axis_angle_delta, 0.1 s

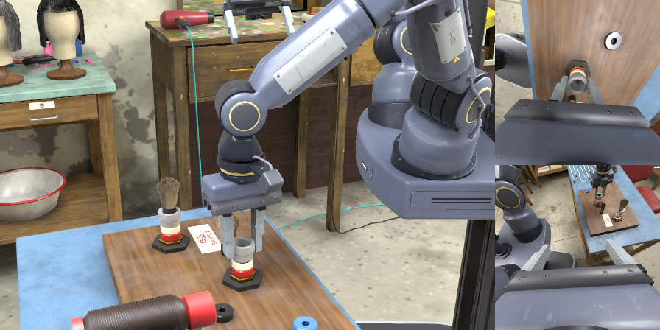R 396 -16 332, -20 75 -63, 97 23 -4, 110. L 429 446 95, -1 0 -100, 91 42 -1, 37. Base. Camera 407 1296 587, 1 -92 -39, -100 -1 0

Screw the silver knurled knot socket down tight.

right position: 0.0 0.0 0.0; rotation: 0.99 -0.11 0.02 0.1
left position: 0.0 0.0 0.0; rotation: 0.00 -0.02 -1.00 29.5; gripper: 3.1
base: 0.0 0.0 0.0
